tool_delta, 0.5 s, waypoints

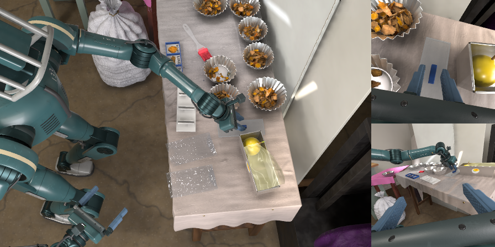R -220 1321 378, 60 7 80, 80 -7 -60, 110. L 218 1429 699, 61 79 5, 8 0 -100, 31. Base. Camera 1471, 1 90 44, 100 -1 0

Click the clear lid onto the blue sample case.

L496501508500500500500 B500500500
